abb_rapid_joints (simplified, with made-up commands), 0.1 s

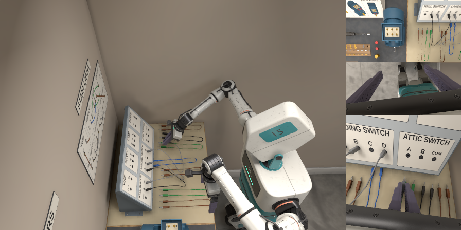R joints 92 88 -113 109 59 -45 45, 478 -481 876, 51 -8 -86, -16 -99 0, 10. L joints 139 23 -100 93 -45 98 -111, 365 74 1229, 0 0 -100, 0 -100 0, 128. Torso joints 388. Base. Camera 580 608 2427, -9 -64 -76, -99 17 -2
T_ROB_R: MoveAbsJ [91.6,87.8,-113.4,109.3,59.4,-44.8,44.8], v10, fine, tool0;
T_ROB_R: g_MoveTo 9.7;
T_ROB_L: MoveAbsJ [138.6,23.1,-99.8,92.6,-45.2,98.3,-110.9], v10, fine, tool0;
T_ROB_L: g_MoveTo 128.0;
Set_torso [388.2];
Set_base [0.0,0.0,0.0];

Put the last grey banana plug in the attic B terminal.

T_ROB_R: MoveAbsJ [100.7,79.6,-114.0,93.4,81.7,-58.3,25.9], v800, fine, tool0;
T_ROB_R: g_MoveTo 0.0;
T_ROB_L: MoveAbsJ [138.5,23.1,-99.8,92.6,-45.3,98.3,-111.0], v10, fine, tool0;
Set_base [0.1,0.0,0.0];
